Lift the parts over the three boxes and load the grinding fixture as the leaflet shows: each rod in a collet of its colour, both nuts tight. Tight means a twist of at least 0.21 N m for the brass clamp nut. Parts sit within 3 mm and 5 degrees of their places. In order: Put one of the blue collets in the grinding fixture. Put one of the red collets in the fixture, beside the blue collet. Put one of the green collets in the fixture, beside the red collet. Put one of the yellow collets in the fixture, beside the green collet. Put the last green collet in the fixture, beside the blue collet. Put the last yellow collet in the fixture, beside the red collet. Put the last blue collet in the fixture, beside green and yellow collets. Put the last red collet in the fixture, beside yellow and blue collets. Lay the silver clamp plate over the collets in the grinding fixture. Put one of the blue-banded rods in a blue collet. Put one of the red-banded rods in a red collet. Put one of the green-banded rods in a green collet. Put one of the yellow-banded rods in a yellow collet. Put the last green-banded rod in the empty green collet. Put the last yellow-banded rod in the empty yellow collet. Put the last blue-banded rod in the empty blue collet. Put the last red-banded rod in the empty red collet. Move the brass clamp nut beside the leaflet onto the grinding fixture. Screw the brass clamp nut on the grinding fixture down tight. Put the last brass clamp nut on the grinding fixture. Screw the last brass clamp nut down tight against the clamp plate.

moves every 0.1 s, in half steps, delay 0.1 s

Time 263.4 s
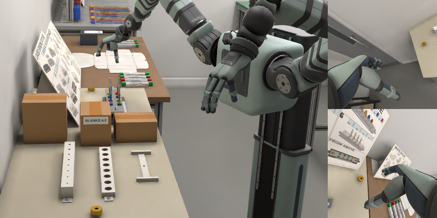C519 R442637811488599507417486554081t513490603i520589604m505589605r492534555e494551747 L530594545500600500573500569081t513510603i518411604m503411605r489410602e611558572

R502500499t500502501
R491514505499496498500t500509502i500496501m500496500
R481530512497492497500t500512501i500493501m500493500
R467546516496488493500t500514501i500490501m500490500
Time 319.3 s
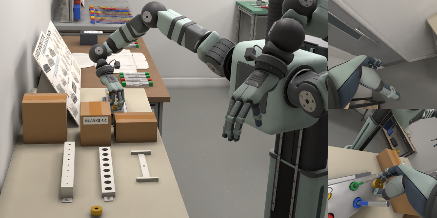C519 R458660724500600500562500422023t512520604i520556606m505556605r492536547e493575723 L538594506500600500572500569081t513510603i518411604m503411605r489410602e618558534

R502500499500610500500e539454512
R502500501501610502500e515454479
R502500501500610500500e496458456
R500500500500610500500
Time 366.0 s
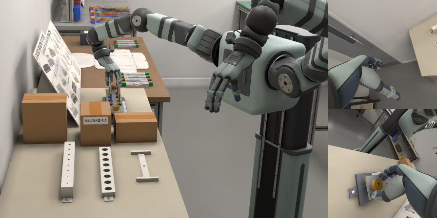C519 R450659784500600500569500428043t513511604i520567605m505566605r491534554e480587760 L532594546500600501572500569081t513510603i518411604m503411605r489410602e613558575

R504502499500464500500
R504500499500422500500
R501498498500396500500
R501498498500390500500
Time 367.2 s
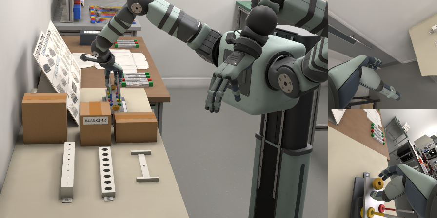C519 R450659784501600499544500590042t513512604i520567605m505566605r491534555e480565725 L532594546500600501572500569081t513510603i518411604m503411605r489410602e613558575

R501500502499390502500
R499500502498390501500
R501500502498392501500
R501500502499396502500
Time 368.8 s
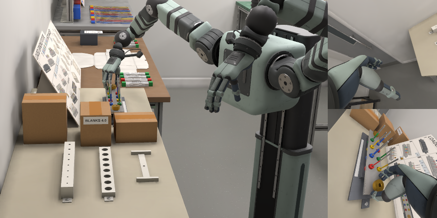C519 R450660784500600499452500412042t512512604i520567605m505566605r491534555e495578774 L532594546500600501572500569081t513510603i518411604m503411605r489410602e613558575

R506498505502410501500e507564525
R505494503502406499500e488534495
R506494500499400498500
R504494499499394498500
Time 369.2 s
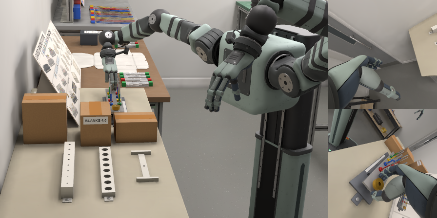C519 R450660784500600500529500404042t512512604i520567605m505566605r491534555e496592780 L532594547500600500572500569081t513510603i518411604m503411605r489410602e613558575

R504496499500396500500
R503498497500430500500
R503498497500472500500
hold
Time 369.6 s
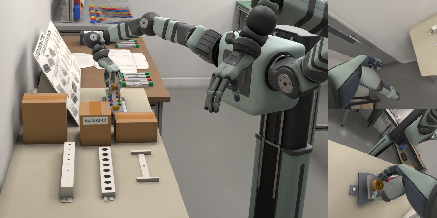C519 R450660784501600500583500444042t512512604i520567605m505566605r491534555e488593772 L532594546500600501572500569081t513510603i518411604m503411605r489410602e613558575

hold
R502498499
hold
Rt500503500i500497500m500497500
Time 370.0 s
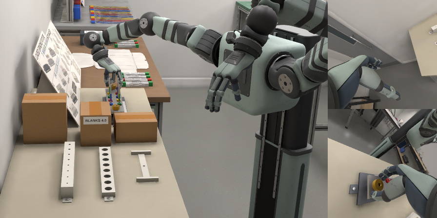C519 R450659784500600500584500446042t512512604i520567605m505566605r491534555e488593772 L533594546500600500572500569081t513510603i518411604m503411605r489410602e613558575

Rt500505500i500495500m500495500
R502498501i500495500
Rt500504500i500495500m500495500
Rt500504500i500495500m500495500
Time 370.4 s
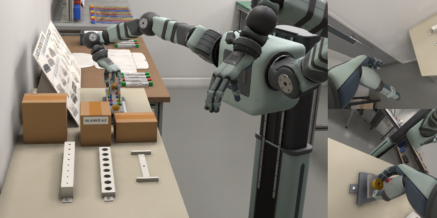C519 R450659784500600500584500446036t513515604i520563605m505563605r491534555e488593772 L532594546500600501572500569081t513510603i518411604m503411605r489410602e613558575

R504498499t500504500i500495500m500495500
Rt500504500i500495500m500495500
Rt500504500i500495500m500495500
Rt500501500i500499500m500499500
Rt500505499i499498499m500498499
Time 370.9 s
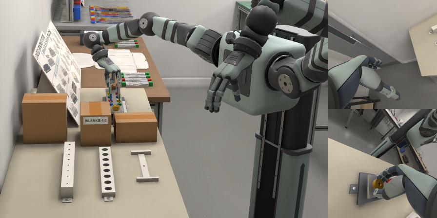C519 R450659784500600500584500446025t513519605i520556606m505556606r491534555e488593772 L532594546500600501572500569081t513510603i518411604m503411605r489410602e613558575

Rt501510498i499496499m500497498r500500498
Rt501512497i499495498m500495498
Rr500500497
Rt501512497i499493498m500494498
Rr500500498
Rt501511498r500500498
hold
Ri499494499r500500498
hold
Rr500501498
hold
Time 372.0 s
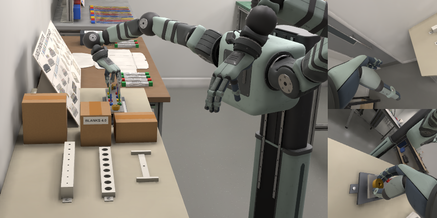C519 R450660784500600500584500446023t513520604i520556605m505556605r491534549e488593772 L532594546500600501572500569081t513510603i518411604m503411605r489410602e613558575

hold
R504496499r500501499
hold
R504498499
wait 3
R504498499500504500500e499492498
R504498499500540500500e515486515
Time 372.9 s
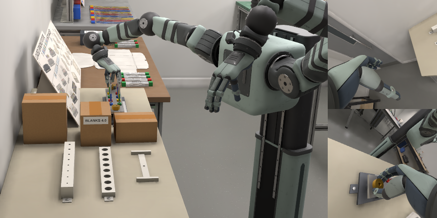C519 R450660784500600500584500445023t513520605i520555605m505556605r491535548e488593772 L532594546500600501572500569081t513510603i518411604m503411605r489410602e613558575

R504498499500582500500
R504498499501604502500
R501498498501610502500
R501500496500608500500
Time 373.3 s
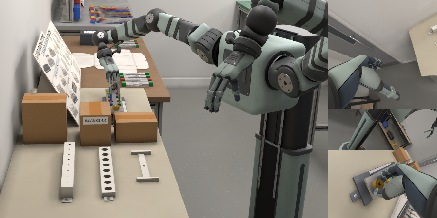C519 R450660784500600500538500408023t512520605i520555605m505556605r491535548e494590778 L532594546500600500572500569081t513510603i518411604m503411605r489410602e613558575

R503500495499606498500e510444491
R503500495500608500500
R501498498500608500500e485422448
R502498499500610500500e479428435
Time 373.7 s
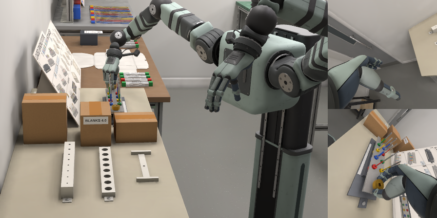C519 R450660784501600500471500404023t511519605i520554605m505555605r491535548e497578777 L532594547500600500572500569081t513510603i518411604m503411605r489410602e613558575

R502498499500608500500
R502500499502610499500t504514497i499497499m500496499r500501499
R502500499502610499500
R504500499502610499500
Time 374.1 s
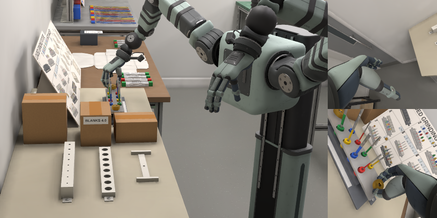C519 R449659784500600499406500465023t511520605i520555605m505556605r491536547e495563764 L532594546500600500572500569081t513510603i518411604m503411605r489410602e613558575

R504500499502610499500
R503500497503608497500t503512497i499494498m500494498
R503502497503606497500
R503502497501604498500
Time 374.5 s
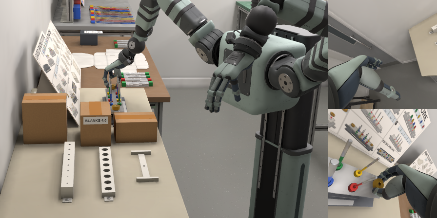C519 R450659785500600499406500535023t513521604i520556605m505556606r491536547e492554747 L532594546500600500572500569081t513510603i518411604m503411605r489410602e613558575

R504500499501604498500
R504500499501606498500
R504500499503610497500
R504500499503612497500
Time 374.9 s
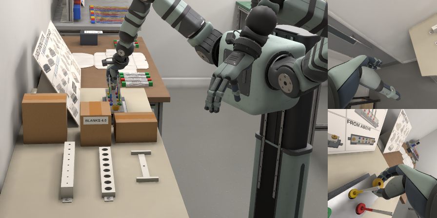C519 R450659785500600499466501594023t514521604i520557605m505556605r491536547e486556728 L532594546500600501572500569081t513510603i518411604m503411605r489410602e613558575

R503500497502610499500t500511498
R504500499502610499500
R504500499502610499500
R504498499500610500500
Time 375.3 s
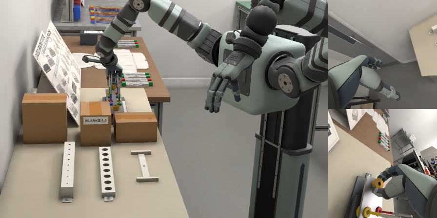C519 R450659785500600500546500589023t513520605i520556605m505556605r491536547e481563726 L532594546500600501572500569081t513510603i518411604m503411605r489410602e613558575

R503498497500610500500
R503498497499610498500
R503498497499608498500
R503498497500608500500
